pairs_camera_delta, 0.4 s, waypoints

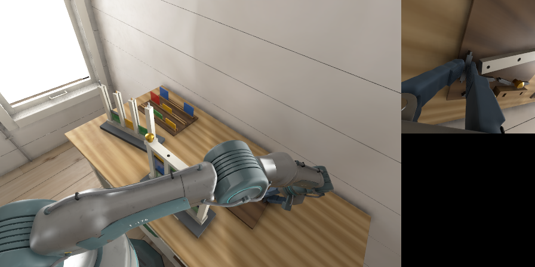R 278 261 811, -36 45 81, -69 -71 9, 10. Base. Camera 1500, 11 -67 -73

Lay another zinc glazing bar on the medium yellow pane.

position x=-1 y=-12 z=-10 rotation rx=-0.1 ry=-0.2 rz=+0.1 grip=-2
